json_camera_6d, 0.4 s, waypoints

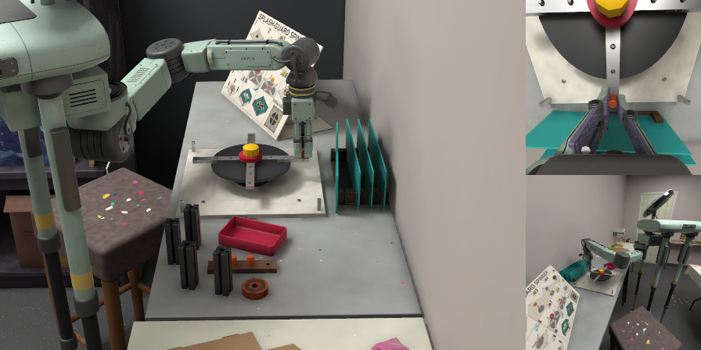R 100 -65 1870, 4 88 47, 2 -47 88, 11. Base. Camera 908, -2 -88 -47
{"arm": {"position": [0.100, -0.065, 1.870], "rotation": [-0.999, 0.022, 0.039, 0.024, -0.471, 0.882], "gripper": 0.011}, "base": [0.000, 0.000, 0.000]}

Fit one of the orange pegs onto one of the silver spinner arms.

{"arm": {"position": [0.100, -0.065, 1.870], "rotation": [-0.999, 0.021, 0.038, 0.024, -0.470, 0.882], "gripper": 0.027}, "base": [0.000, 0.000, 0.000]}
